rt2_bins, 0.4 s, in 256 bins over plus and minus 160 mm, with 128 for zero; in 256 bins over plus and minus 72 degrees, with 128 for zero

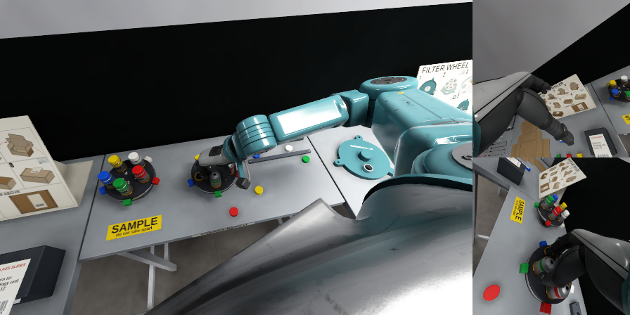R 371 -128 121, 0 -1 -100, 77 63 -1, 38, tips 14 20 124, 24 73 125, 6 73 125. L 446 351 529, 0 0 -100, -100 0 0, 96, tips 15 12 123, 21 -106 124, 4 -106 125. Base. Head -31 54. Camera 104 -38 590, 51 -31 -81, -52 -85 0

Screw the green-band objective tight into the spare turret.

0 129 128 129 128 129 187 152 128 128 128 128 127 128 128 127 128 128 128 128 128 128 128 0 128 128 128 128 128 128 128 128 128 128 128 128 128 128
